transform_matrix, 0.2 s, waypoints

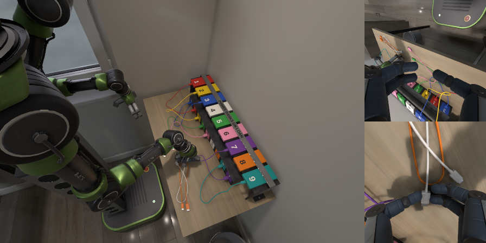R 413 -113 7, 1 -1 -100, -87 48 -1, 13, tips 0 -14 128, 12 18 129, -12 14 131. L 230 156 150, 24 -52 -82, 0 84 -54, 25, tips 0 22 129, 12 -21 131, -12 -21 131. Base. Camera 254 -455 910, 20 54 -82, 94 -33 1
right matrix: -0.484 -0.875 0.006 0.413 -0.875 0.484 -0.007 -0.113 0.003 -0.009 -1.000 0.007; gripper: 0.013; thumb: 0.000 -0.014 0.128; index: 0.012 0.018 0.129; middle: -0.012 0.014 0.131
left matrix: -0.971 0.002 0.241 0.230 -0.128 0.843 -0.522 0.156 -0.204 -0.538 -0.818 0.150; gripper: 0.025; thumb: 0.000 0.022 0.129; index: 0.012 -0.021 0.131; middle: -0.012 -0.021 0.131
base: 0.000 0.000 0.000

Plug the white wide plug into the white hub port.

right matrix: -0.529 -0.848 0.006 0.414 -0.848 0.529 -0.007 -0.112 0.003 -0.009 -1.000 0.014; gripper: 0.000; thumb: 0.000 -0.012 0.127; index: 0.012 0.019 0.130; middle: -0.012 0.011 0.130
left matrix: -0.970 0.002 0.242 0.230 -0.128 0.843 -0.522 0.156 -0.205 -0.538 -0.818 0.150; thumb: 0.000 0.021 0.129
